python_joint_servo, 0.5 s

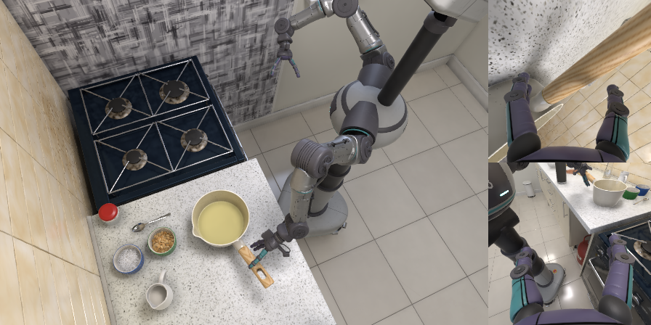R joints 129 27 28 90 26 -73 -34, 320 -58 195, -37 84 -39, 90 43 7, 83, tips 0 -50 96, 8 49 97, -8 49 97. L joints 142 36 -66 114 143 -47 68, 189 574 101, 50 65 -58, -12 71 69, 83, tips 0 50 96, 8 -49 97, -8 -49 97. Torso joints 379. Camera 183 803 1170, 13 -43 -89, -92 -38 5
right.servo_j([2.248, 0.472, 0.484, 1.565, 0.455, -1.271, -0.600])
right.gripper.move(0.083)
right.move_thumb(0.000, -0.050, 0.096)
right.move_index(0.008, 0.049, 0.097)
right.move_middle(-0.008, 0.049, 0.097)
left.servo_j([2.482, 0.629, -1.155, 1.987, 2.499, -0.816, 1.193])
left.gripper.move(0.083)
left.move_thumb(0.000, 0.050, 0.096)
left.move_index(0.008, -0.049, 0.097)
left.move_middle(-0.008, -0.049, 0.097)
torso.move(0.379)

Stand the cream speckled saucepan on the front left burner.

left.servo_j([2.367, 0.761, -1.014, 1.748, 2.537, -0.716, 1.191])
